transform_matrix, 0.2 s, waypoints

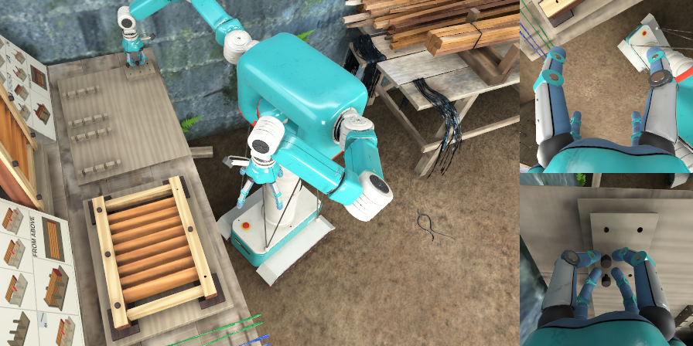R 233 -735 58, 0 -1 -100, 90 43 -1, 26, tips 0 -20 123, 20 0 123, 0 20 123, -20 0 123. L 414 236 344, 0 0 -100, 0 -100 0, 126, tips 0 73 123, 73 0 123, 0 -73 123, -73 0 123. Base. Camera 868 643 1253, -43 -40 -81, -73 68 6
right matrix: -0.426 0.905 -0.002 0.233 0.905 0.426 -0.007 -0.735 -0.005 -0.005 -1.000 0.058; gripper: 0.026; thumb: 0.000 -0.020 0.123; index: 0.020 0.000 0.123; middle: 0.000 0.020 0.123; ring: -0.020 0.000 0.123
left matrix: 1.000 -0.004 -0.001 0.414 -0.004 -1.000 0.001 0.236 -0.001 -0.001 -1.000 0.344; gripper: 0.126; thumb: 0.000 0.073 0.123; index: 0.073 0.000 0.123; middle: 0.000 -0.073 0.123; ring: -0.073 0.000 0.123
base: 0.000 0.000 0.000

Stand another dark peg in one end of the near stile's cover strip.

right matrix: -0.425 0.905 -0.002 0.232 0.905 0.425 -0.007 -0.735 -0.005 -0.005 -1.000 0.054
